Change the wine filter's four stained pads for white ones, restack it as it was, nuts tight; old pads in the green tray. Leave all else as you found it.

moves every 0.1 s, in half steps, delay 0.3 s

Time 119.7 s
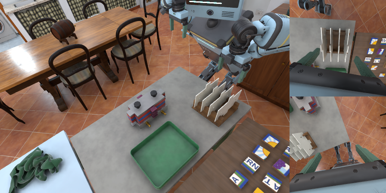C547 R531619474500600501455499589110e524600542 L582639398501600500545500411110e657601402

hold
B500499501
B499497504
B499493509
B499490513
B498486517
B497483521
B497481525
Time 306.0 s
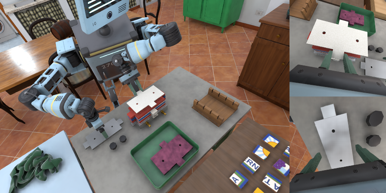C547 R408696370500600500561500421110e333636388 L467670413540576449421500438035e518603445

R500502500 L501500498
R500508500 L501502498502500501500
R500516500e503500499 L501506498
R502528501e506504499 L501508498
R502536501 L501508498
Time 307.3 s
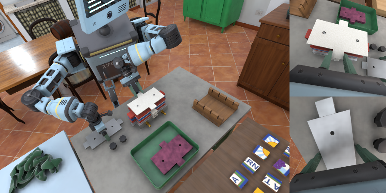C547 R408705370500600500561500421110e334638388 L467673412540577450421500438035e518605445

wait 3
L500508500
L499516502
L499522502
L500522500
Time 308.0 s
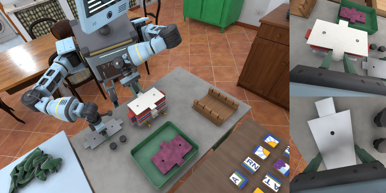C547 R408705370500600500561500421100e334638388 L467673412540577450421500438035e518605445

L500516500
L500512500
hold
R500498500 L500502500502500501517
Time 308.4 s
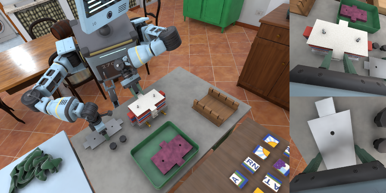C547 R408705370500600500561500421100e334638388 L467678412540577450421500438035e517608443

R500488500
R500474500
R501446498
R502420501 L501498503
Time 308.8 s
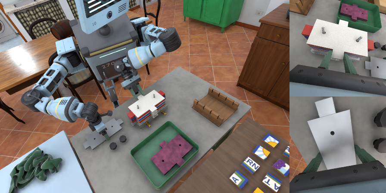C547 R408705370500600500561500421100e334638388 L467679412540577450421501438051e517609443

R502406501 L496490507
R499406502e498458499 L491478515
R500404500e501456498 L490464524
R505406503e506456499 L498454529
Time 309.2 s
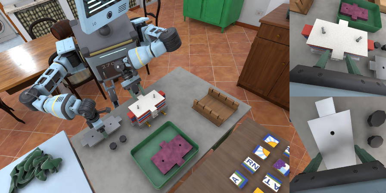C547 R409692370500600500561500421100e333633387 L467679413539577450421500438052e517608443

R528418512 L535458524
R552434523 L573468515498498499500
R579464535 L601476511
R600484540 L612474508
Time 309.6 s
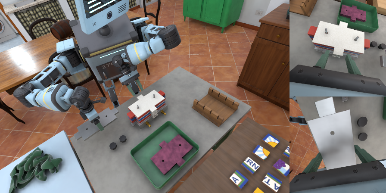C547 R409673370500600500561500421100e335624387 L466670418539577450421500439052e520603447

R606494545e600486482 L617472509
R604494545e601484489 L616472510
R602492544e599490495 L616472510
R602492544e602494502 L615472508498500499500
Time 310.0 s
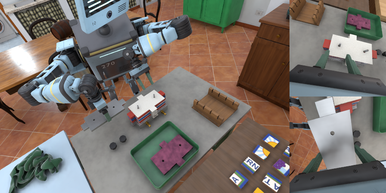C547 R428666378500600500561500421100e354621383 L489665420540577450422500438052e542601467

R604494545e602494509 L617474509
R604492545e604490517 L617472509
R599494542e598492523 L617472509499500497500
R591496540e591492528 L615472508
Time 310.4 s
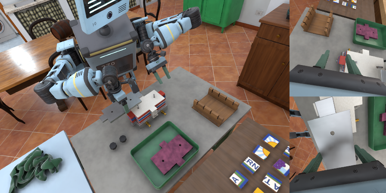C547 R450666388500600500561500421100e376619383 L514659423539577450421500438052e557606496

R574502532e573500526 L603476508
R556508523e555502522 L589478508
R528518512e529510511 L562486506
R508520503e508508503 L537488501
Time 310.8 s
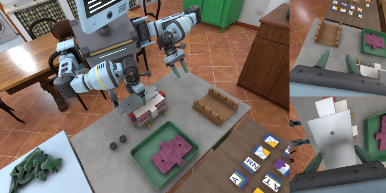C547 R471666398500600500561500421100e396618389 L539653425539577450421500438052e561614518

R498512499 L516492501
L504498500
hold
hold
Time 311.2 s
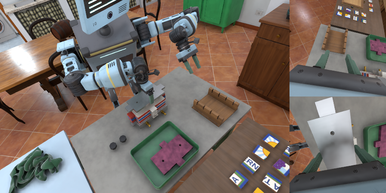C547 R477670400500600500561500421100e400620391 L551650426539577450421500438052e561616524

R497500501
R497504501497500501500
R500506500
R500504500
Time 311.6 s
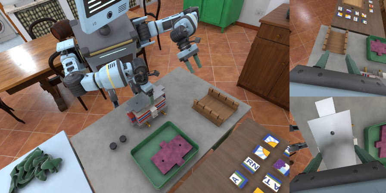C547 R477670400500600500561500421100e399620391 L552650427539577450421500438052e561616524

R500506500
R499508502
R499504502
hold
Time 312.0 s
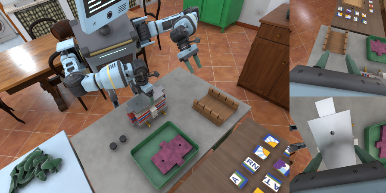C547 R476672400500600498561499421100e400621391 L552650427539577450421500438052e561616524

hold
R500502500
R500510500
R500516500
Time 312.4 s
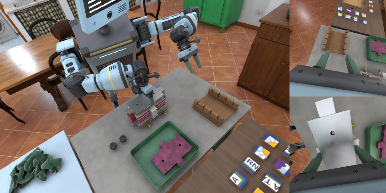C547 R476674400500600499561499421100e400622391 L552650427540577450421500438052e561616524

R500516500
R500512500
R500506500
R500502500
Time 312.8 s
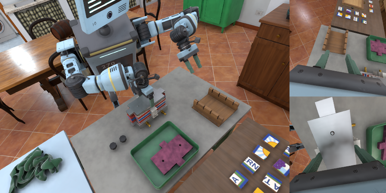C547 R476678400500600499561499421100e400624390 L552650426539577450421500438052e561616524

R499504502500500500510
hold
hold
hold
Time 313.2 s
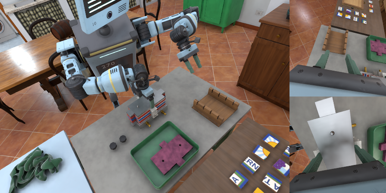C547 R476679400500600500561499421107e399625390 L552650427540577450421500438052e561616524

R500498500
R500488500
R498474499
R496456495500498500500
R488444488500496500460
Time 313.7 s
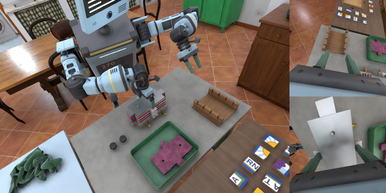C547 R476679400500600499561499421110e399625390 L552650427540577450421500438052e561616524

R468458464500490500460e465476488
R446486443500484500460e443488479
R430506426500480500460e429502475
R426514422500476500472
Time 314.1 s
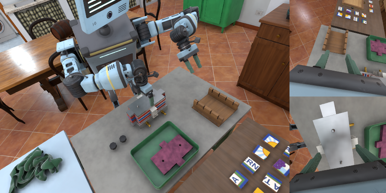C547 R474669398500600499563499422102e396620389 L552650427539577450421500438052e561617524

R426522422501476503500
R426526422501478503500
R428532423500478500500
R430536424500478500500e439516493
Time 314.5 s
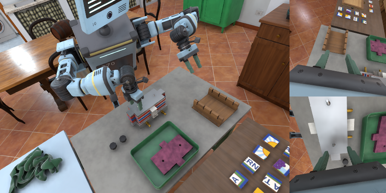C547 R460670382501600499575499434052e380622384 L552650427539577450421500438052e561617524

R431540425500478500500e447516495
R432544427500478500500e452520498
R434544431500480500500
R443542436500482500500
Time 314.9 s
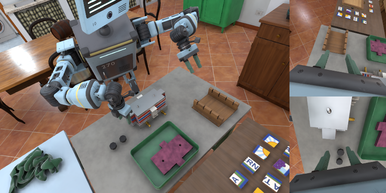C547 R444678365500600500585500447052e367626382 L552650427539577450421500438052e561617524

R455542451500486500500
R469538467499490502500
R484532483
R496526495
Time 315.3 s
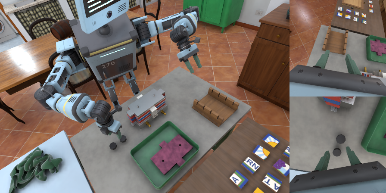C547 R431688350500600501592500460052e360631382 L552650427539577450421500438052e561616524

R501514498
hold
hold
hold
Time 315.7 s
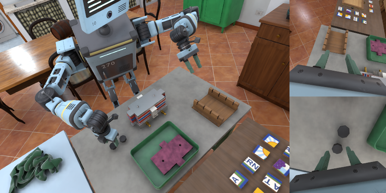C547 R428694347499600500593501463052e359634382 L552650427540577450421500438052e561616524

R499508502
R497518501
R497532498
R497540498
R497536501e497510501
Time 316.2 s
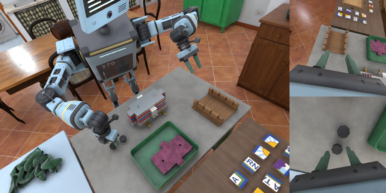C547 R428696347499600500593501463052e359635382 L552650427540577450421500438052e561616524

R498524499
R498510499
R500502500501500498484
hold
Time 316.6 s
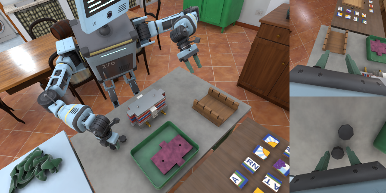C547 R427703347499600500593501463052e359638382 L552650427539577450421500438052e561617524

hold
hold
hold
R500490500500500500497
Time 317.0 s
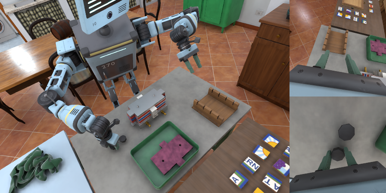C547 R427704347500600501593500463039e359638382 L552650427540577450421500438052e561617524

R502476501500498500497
R503454502498496499497
R505440508499494502500
R515438518500482500500
R526444530500466500500
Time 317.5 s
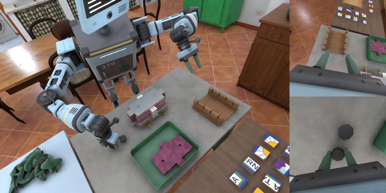C547 R427699347500600500593500464039e358636382 L552650427540577450421500438052e561617524

R540442546500446500500e520468498
R552442560500432500500e529466499
R560442567500426500500e538470500
R560446570500424500500e542474500
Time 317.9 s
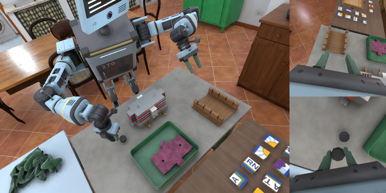C547 R433685353500600500599500489039e360630382 L552650427540577450421500438052e561617524

R558452569499424502500e543476503
R558458569500422500500e549480504
R561464568500422500500e550482507
R560472570502424501500e553486509
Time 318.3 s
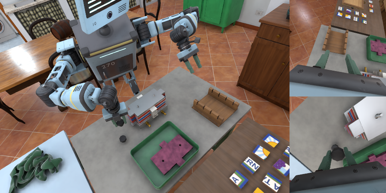C547 R445674369500600500589500545039e369623382 L552650427540577450421500438052e561617524

R556476565500428500500e555488510
R551480555500434500500e549490512
R538494545500450500500
R529506532500464500500
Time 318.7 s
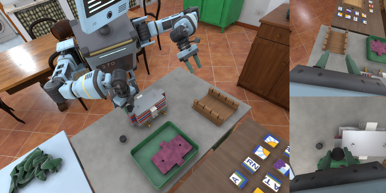C547 R458667384500600500550500586039e381620384 L552650427540577450421500438052e561616524

R516518517500480500500
R504522505
hold
R498504499
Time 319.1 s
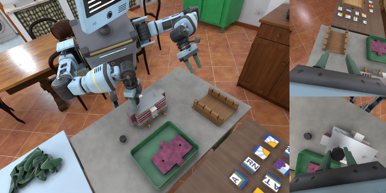C547 R465667391500600500523500597039e388620386 L552650427540577450421500438052e561616524

R500500500
hold
R500502500
R498506499
R498510499
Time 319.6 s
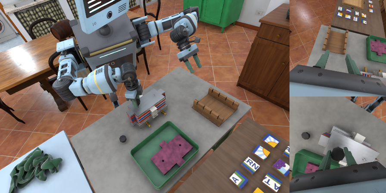C547 R464669391500600500523500597039e387622386 L552650427540577450421500438052e561616524

R498510499
R498508499
R501508498
R501508498
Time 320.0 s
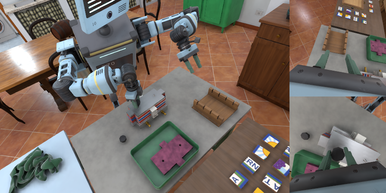C547 R464671391500600500523500597039e387623386 L552650427540577450421500438052e561616524

R500506500
hold
hold
hold
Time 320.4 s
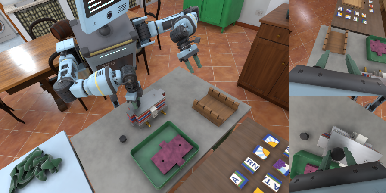C547 R464673391500600500523500597039e387623386 L552650427540577450421500438052e561616524

R500506500500500500490
R500510500500502500500
R500508500500518500500
R500504500500540500500
R500504500500564500500e500496500
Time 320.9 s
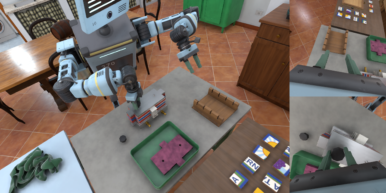C547 R464673391500600500524500597038e387624385 L552650427540577450421500438052e561616524

R500504500500582500500
R501504498500596500500
R501504498501606498500e500494500
R499504497501610498500
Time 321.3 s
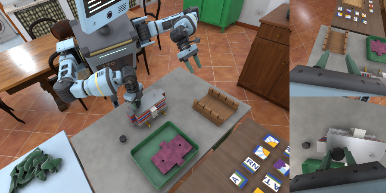C547 R464673391500600500563500578038e387624386 L552650427540577450421500438052e561617524

R499504497501610498500
R499504497501612498500
R499504497501610498500e500494500
R498504499501610498500
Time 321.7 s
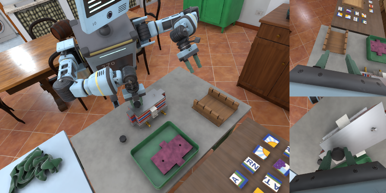C547 R464674391499600500600501509038e387623386 L552650427540577450421500438052e561616524

R498504499500610500500
R498504499500610500500
R498504499500610500500e496494500
R497504498500610500500
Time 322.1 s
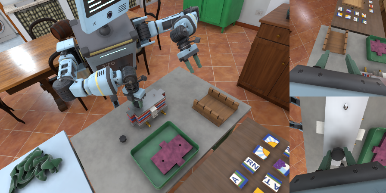C547 R464674391500600500574500433038e387622386 L552650427539577450421500438052e561616524

R497504498500610500500
R497504501500610500500e496494500
R497504501500610500500
R497504501500610500500
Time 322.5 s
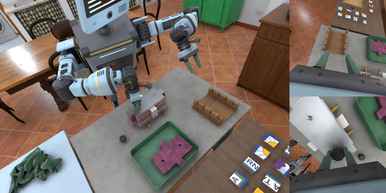C547 R464674391500600500502500400038e387621386 L552650427539577450421500438052e561617524

R497504501500608500500e496496500
R497504501500610500500
R497504501500610500500e497492501
R497504501500608500500
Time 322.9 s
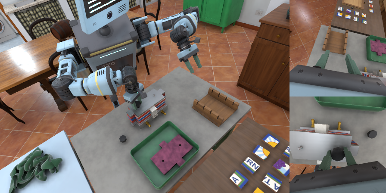C547 R464674391500600500428500430038e387620386 L552650427539577450421500438052e561617524

R499504502500608500500
R499504502501610498500e500494500
R499504502501608498500
R499504502501604498500e497490501
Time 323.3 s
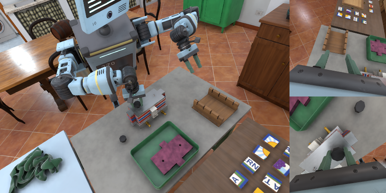C547 R464674391500600500400500505038e387619386 L552650427540577450421500438052e561616524

R499504502501594498500
R499504502501572498500
R499504502500552500500
R500504500500528500500
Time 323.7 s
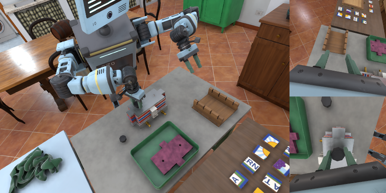C547 R464674391500600500431500572038e387616386 L552650427540577450421500438052e561616524

R500504500500510500500
hold
hold
R500500500
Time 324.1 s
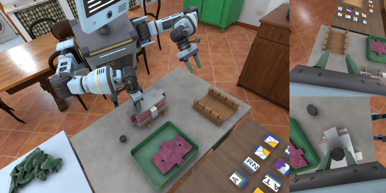C547 R464674391500600500450500587038e387616386 L552650427540577450421500438052e561616524

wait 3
R500502500500480500514
R500504500500458500500
R500504500500436500500
R500502500500418500500
R500500500500404500500e500500500
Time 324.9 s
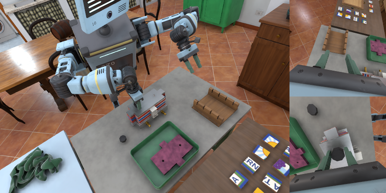C547 R464674391500600500442500581052e387617386 L552650427540577450421500438052e561616524

R500500500500394500500
R500500500500392500500
R500500500500392500500
R500500500500392500500e498506499
